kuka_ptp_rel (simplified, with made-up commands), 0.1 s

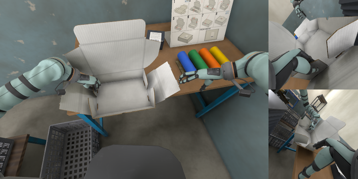R joints 22 66 -10 116 125 -76 -22, 417 -230 934, 6 24 -97, 26 94 25, 81, tips 13 -10 103, 18 86 105, 3 90 105. L joints 33 63 -32 110 105 -71 -15, 440 215 842, 1 -1 -100, -31 95 -1, 0, tips 11 -34 105, 18 -42 105, 4 -45 104. Torso joints 226. Base. Head 2 50. Camera 140 2 1335, 53 2 -85, 3 -100 0

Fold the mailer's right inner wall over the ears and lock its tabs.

R: PTP_REL {A1 -2.97, A2 -3.57, A3 0.79, A4 -1.81, A5 -0.56, A6 1.25, A7 -5.02}
R: GRIP(80.3)
L: PTP_REL {A1 -0.01, A2 -0.01, A3 0.01, A4 -0.05, A5 0.04, A6 0.00, A7 -0.06}
